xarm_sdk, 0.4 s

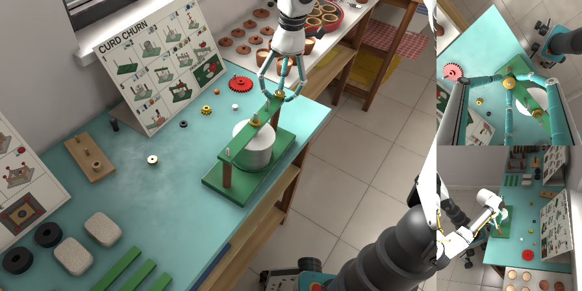R 299 -372 967, -1 0 -100, 12 99 0, 37, tips 0 -25 199, 22 13 199, -21 13 199. Base. Camera 370 333 1556, 9 -64 -76, -99 -14 0
arm.set_servo_cartesian([299.2, -371.6, 967.1, -179.9, -0.3, 172.9])
arm.set_gripper_position(181)
arm.move_thumb(0.0, -24.6, 199.0)
arm.move_index(22.2, 12.6, 199.5)
arm.move_middle(-21.4, 12.8, 199.1)
base.move(0.0, 0.0, 0.0)

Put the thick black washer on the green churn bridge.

arm.set_servo_cartesian([315.3, -372.3, 999.5, -179.9, -0.3, 174.9])
arm.set_gripper_position(183)
arm.move_thumb(0.0, -24.8, 199.1)
arm.move_index(22.1, 12.2, 199.4)
arm.move_middle(-21.3, 12.9, 199.1)
base.move(-0.1, -0.1, 0.0)
